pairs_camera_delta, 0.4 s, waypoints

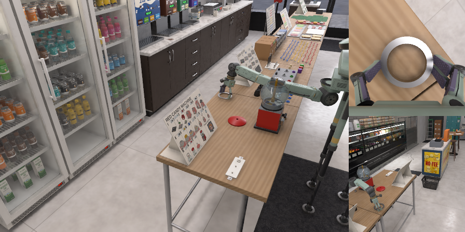R 416 -168 2113, -20 87 46, -30 -50 81, 113. Base. Camera 998, -3 -85 -53

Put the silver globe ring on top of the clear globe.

position x=+55 y=-113 z=-74 rotation rx=+0.1 ry=+0.5 rz=+0.6 grip=-12 | base forward=+0 left=+0 turn_left=+0.0
